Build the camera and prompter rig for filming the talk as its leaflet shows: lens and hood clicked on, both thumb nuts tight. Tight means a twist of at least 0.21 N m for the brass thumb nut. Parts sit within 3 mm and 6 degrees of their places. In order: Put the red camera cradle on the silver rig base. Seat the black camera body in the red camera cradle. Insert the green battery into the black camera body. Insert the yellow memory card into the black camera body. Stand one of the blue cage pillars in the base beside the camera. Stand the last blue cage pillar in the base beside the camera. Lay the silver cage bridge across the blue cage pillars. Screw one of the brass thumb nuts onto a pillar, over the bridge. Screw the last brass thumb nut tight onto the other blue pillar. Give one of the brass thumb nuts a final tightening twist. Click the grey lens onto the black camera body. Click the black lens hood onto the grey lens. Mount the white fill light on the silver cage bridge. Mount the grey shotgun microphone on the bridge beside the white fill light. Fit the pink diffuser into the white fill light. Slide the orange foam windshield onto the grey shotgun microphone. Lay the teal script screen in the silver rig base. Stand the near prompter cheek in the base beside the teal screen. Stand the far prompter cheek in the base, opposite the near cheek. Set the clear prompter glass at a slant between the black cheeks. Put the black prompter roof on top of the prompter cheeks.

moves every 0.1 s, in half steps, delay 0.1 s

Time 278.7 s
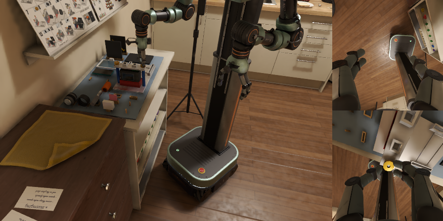C539 R474652537500600500458500591026t500478645i512521646m488521646e530598594 L573634448500600500434500575100t500560646i512442647m488442647e635595493

R503498502500382500500i500501500
R502498501500384500500
R501498503500382500500
R501500503500382500500
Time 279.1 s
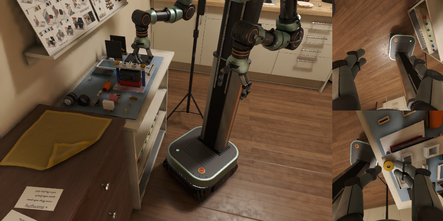C539 R475652537500600500407500537026t500478645i512521646m488521646e530598594 L573634448500600500434500575100t500560646i512442647m488442647e635595493

R501500503500380500500
R501500503500382500500
R501498503500384500500
R501498503500382500500
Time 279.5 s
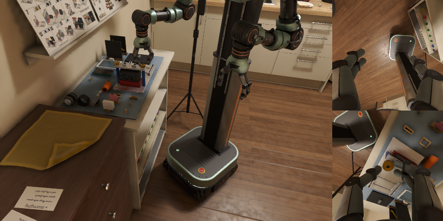C539 R475652538500600500418500443027t500478645i512522646m488521646e530598594 L573634448500600500434500575100t500560646i512442647m488442647e635595493

R499498502500382500500
R499498502500384500500
R499500502500384500500
R499500502500382500500
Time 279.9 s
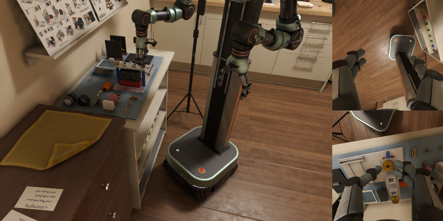C539 R474652538500600500480500402027t500478645i512522646m488521646e530598595 L573634448500600500434500575100t500560646i512442647m488442647e635595493

R500498500500386500500
R498498499500384500500
R498498499500382500500
R500500500500382500500
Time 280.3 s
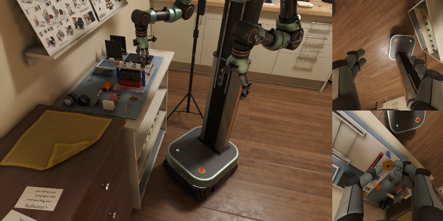C539 R474652538500600500561500421027t500478645i512522646m488521646e529598595 L573634448500600500434500575100t500560646i512442647m488442647e635595493

R501500498500384500500
R501498498500382500500
R501498498500384500500
R501498498499384502500
